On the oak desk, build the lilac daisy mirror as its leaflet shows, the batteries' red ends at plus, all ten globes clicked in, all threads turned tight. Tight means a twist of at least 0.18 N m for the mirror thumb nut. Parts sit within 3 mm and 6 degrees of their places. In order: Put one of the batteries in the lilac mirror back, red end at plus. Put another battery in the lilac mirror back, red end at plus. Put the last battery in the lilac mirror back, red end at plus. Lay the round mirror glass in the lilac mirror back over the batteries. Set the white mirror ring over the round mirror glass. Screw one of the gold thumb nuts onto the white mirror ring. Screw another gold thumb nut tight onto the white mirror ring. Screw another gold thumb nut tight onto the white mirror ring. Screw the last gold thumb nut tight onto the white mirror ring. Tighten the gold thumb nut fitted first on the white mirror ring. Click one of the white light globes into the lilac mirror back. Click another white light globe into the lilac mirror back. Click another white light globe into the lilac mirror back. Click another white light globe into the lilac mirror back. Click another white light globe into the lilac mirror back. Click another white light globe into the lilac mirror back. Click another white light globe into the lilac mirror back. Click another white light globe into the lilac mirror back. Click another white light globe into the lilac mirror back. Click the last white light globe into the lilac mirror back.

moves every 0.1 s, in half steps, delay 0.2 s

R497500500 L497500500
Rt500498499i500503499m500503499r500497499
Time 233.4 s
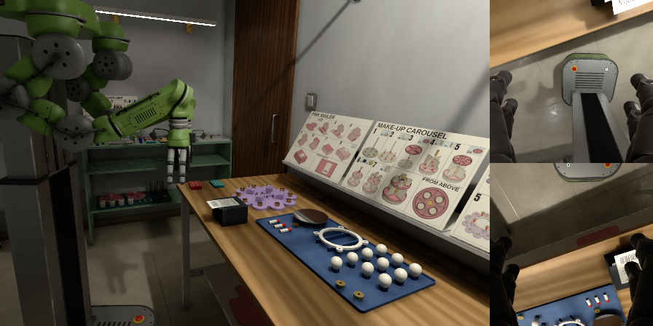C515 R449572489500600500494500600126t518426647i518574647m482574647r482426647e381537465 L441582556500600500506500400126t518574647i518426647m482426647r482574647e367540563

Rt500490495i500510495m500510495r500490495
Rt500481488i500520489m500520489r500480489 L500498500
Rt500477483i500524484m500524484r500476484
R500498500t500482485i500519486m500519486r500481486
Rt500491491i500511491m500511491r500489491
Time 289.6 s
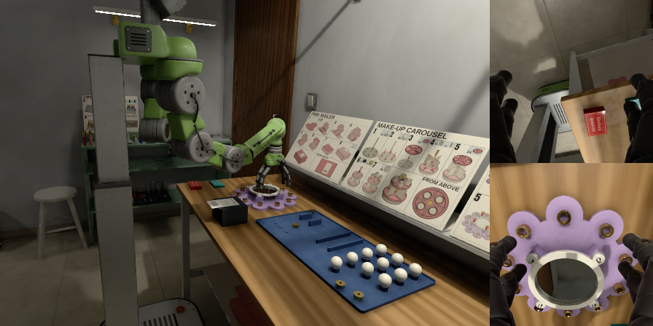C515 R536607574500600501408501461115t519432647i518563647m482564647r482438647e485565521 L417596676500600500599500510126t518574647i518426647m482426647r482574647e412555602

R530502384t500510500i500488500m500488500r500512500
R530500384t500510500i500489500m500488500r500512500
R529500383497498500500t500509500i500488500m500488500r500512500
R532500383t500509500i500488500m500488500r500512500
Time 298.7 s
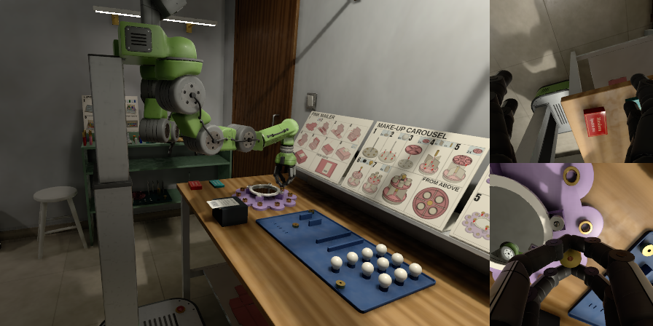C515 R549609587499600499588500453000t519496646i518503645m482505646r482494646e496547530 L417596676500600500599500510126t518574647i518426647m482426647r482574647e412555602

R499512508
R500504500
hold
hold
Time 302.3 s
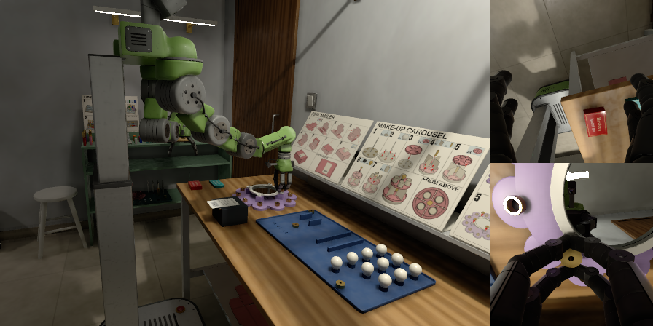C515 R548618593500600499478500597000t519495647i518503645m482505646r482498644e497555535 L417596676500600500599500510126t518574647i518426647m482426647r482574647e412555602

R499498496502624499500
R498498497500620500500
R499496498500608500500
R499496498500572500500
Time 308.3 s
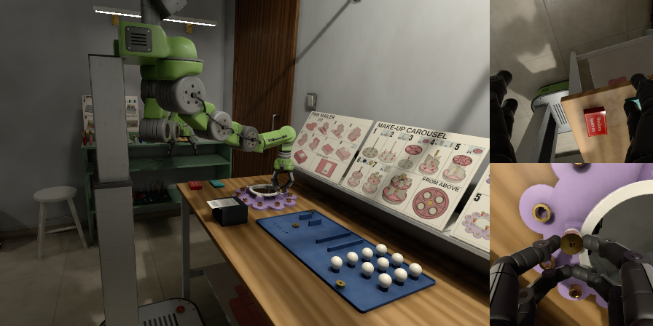C515 R550618597500600500405500531019t518483647i518518646m482506642r482494642e499549538 L417596676500600500599500510126t518574647i518426647m482426647r482574647e412555602

R511496484502624499500r500506497
R507496480502624499500t500514495i500481493m500494498r500506498
R504496479500624500500i500482493
R500498480500624500500m500494497
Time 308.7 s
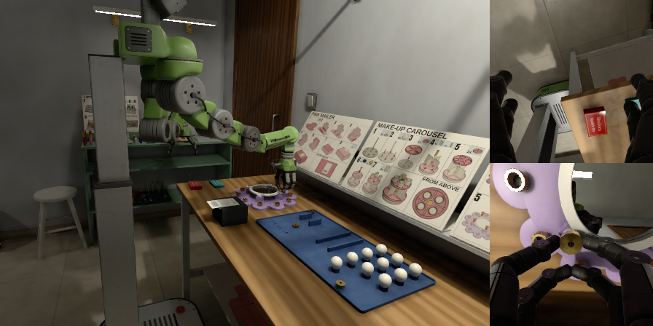C515 R552618594500600500463500593020t519482647i518518646m482506642r482494642e501549538 L417596676500600500599500510126t518574647i518426647m482426647r482574647e412555602

R496498481500624500500
R493498480500624500500t500513495i500485494m500496498r500504498
R490498483500618500500t500511496i500486495m500498499r500502499
R488498487500606500500i500487495
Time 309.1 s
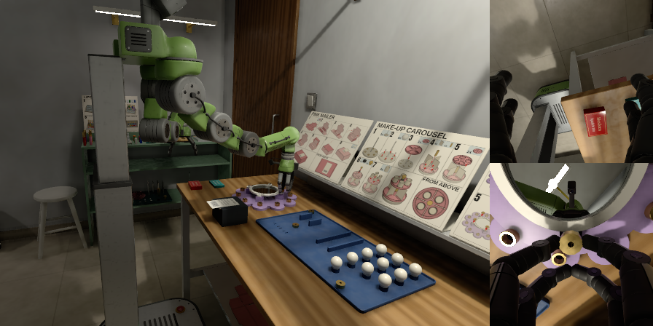C515 R552618591500600500548500588020t519482647i518518646m482506643r482494643e500553535 L417596676500600500599500510126t518574647i518426647m482426647r482574647e412555602

R490498490500574500500m500499499r500501499
R495496494500538500500
hold
Rt500512496i500485495m500496499r500503499
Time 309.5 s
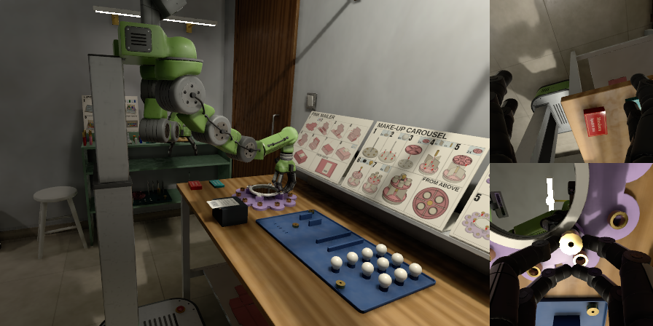C515 R550618589499600500591501541020t518482647i518518646m482507643r482493643e498558532 L417596676500600500599500510126t518574647i518426647m482426647r482574647e412555602

R499498496502500499500t500513495i500483494m500495498r500505498
Rt500514495i500483493m500494498r500506498
Rt500513495m500495498r500505498
Rt500509497i500488496m500497499r500503499
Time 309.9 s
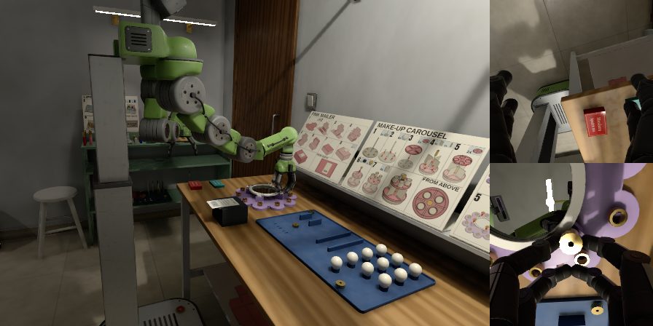C515 R550618589500600500592500539020t518482647i518518647m482506643r482494643e498558532 L417596676500600500599500510126t518574647i518426647m482426647r482574647e412555602

R500498497500498500500t500503499i500496499m500499500r500501500
R502498499500492500500t500499500i500501500m500501500r500499500
R503498498500482500500t500499500i500501500m500501500r500499500
R504498499500466500500t500499500i500502500m500502500r500498500
R508498504500432500500t500498500i500502500m500503500r500497500
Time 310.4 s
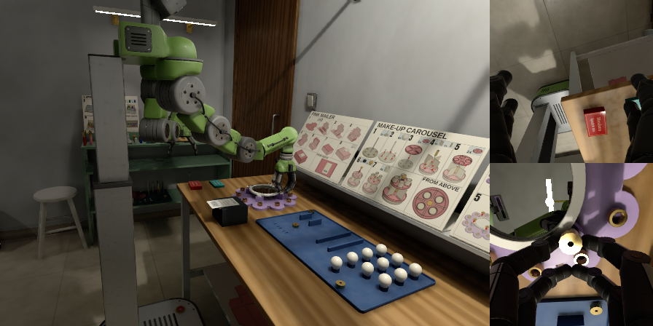C515 R550618589500600500591500541022t519481647i518519647m482507643r482493643e498558532 L417596676500600500599500510126t518574647i518426647m482426647r482574647e412555602

R509500508500400500500t500495500i500505500m500508501r500492501
R508500511502384499500t500495499i500503500m500511502r500489502
R505500514502378499500t500498499m500511503r500489503
R502496516500378500500t500501499m500508502r500492502
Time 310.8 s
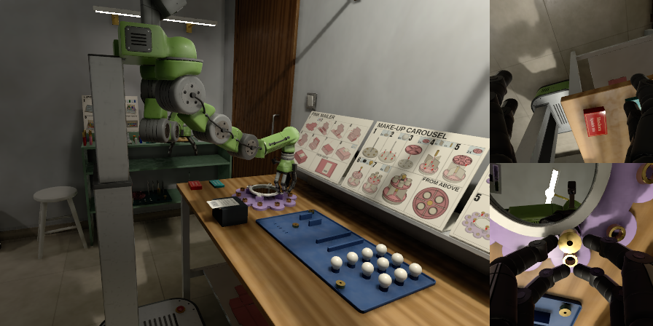C515 R552618590500600500564501577028t519477647i518521647m482511643r482489643e499555534 L417596676500600500599500510126t518574647i518426647m482426647r482574647e412555602

R498496517500378500500t500502500
R494498515500378500500m500503501r500497501
R490500513502378499500
R487498512502378499500
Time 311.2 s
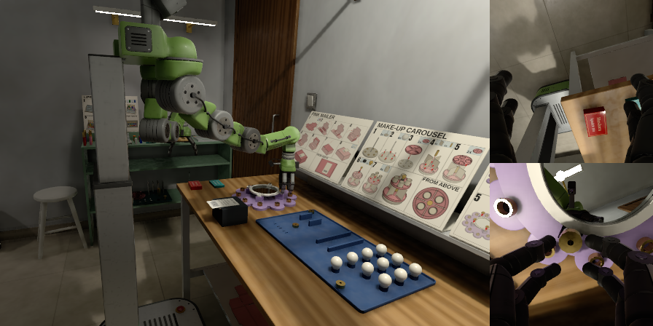C515 R553618594500600500483500599031t519476646i518523647m482521646r482479646e501549537 L417596676500600500599500510126t518574647i518426647m482426647r482574647e412555602

R484498509500378500500
R481496504500378500500
R480498500500378500500
R480498497500378500500
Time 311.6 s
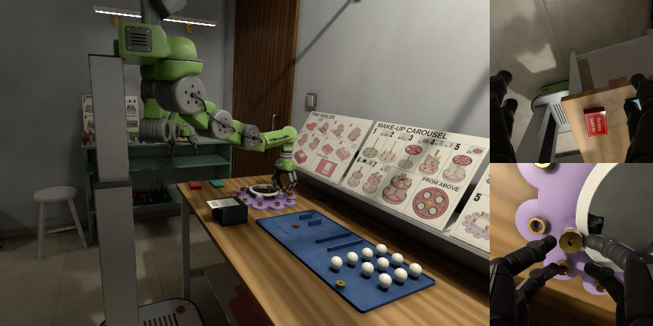C515 R551618597500600500414500551030t519477647i518523647m482523647r482477647e500547539 L417596676500600500599500510126t518574647i518426647m482426647r482574647e412555602

R481498494500378500500
R482498489500378500500
R482498486500378500500
R485498484500376500500
